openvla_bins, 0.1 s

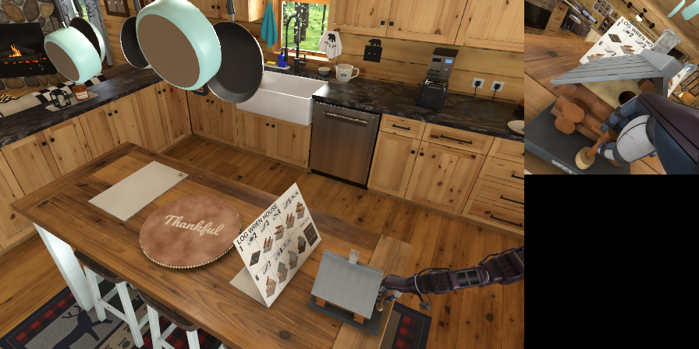R 428 432 1173, -23 76 60, -83 -48 29, 11, tips 12 27 105, 21 50 106, 5 51 106, -8 35 50, -18 34 45. Base. Camera 2043, -1 -82 -58

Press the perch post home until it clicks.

128 128 128 128 128 128 63 128 125 128 128 132 128 128 131 128 128 128 128 128 128 128 128 128 128
